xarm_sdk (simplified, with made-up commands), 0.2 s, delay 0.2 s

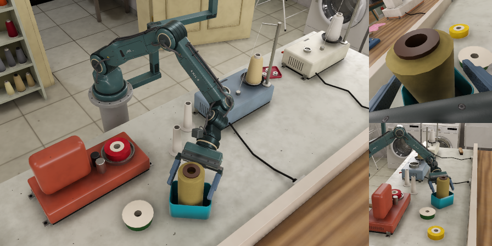R 601 -61 103, 45 -80 -39, -87 -50 0, 110. Camera 1049 -424 896, -58 44 -69, 60 80 1
arm.set_servo_cartesian([601.5, -60.8, 103.4, 179.9, -66.8, -60.2])
arm.set_gripper_position(847)

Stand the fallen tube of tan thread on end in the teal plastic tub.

arm.set_servo_cartesian([579.6, -22.6, 170.8, 179.9, -66.8, -60.2])
